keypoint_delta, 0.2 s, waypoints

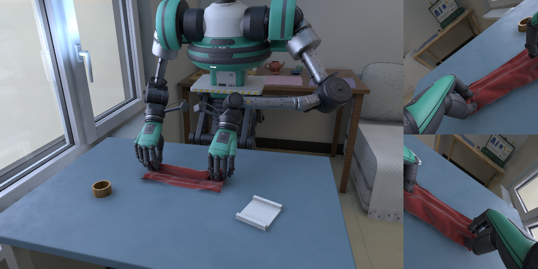R -154 453 832, 8 100 -3, -30 -1 -95, 3, tips 15 36 124, 21 54 124, 4 54 126, -12 48 121, -27 50 109. L 26 456 773, -7 100 3, 29 -1 96, 0, tips 14 -37 124, 21 -51 126, 4 -52 126, -13 -47 122, -28 -49 109. Base. Camera 478, -1 39 92, 100 3 0

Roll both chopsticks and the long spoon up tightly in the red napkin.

R500501499498500497500500505t501507498i500498499m500496498r500500500l500500500 L500501500t501490497i499504498m500504499r500499500l500500500 B500500500
